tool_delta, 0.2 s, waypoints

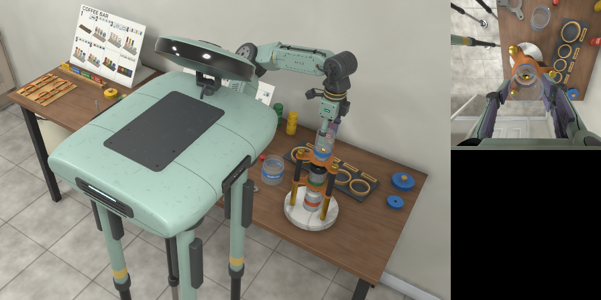R 326 900 1095, 0 100 0, 55 0 84, 56. Base. Camera 1253, 1 66 75, 100 -2 0

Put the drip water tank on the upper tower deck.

R500500505500500500495 B500500500
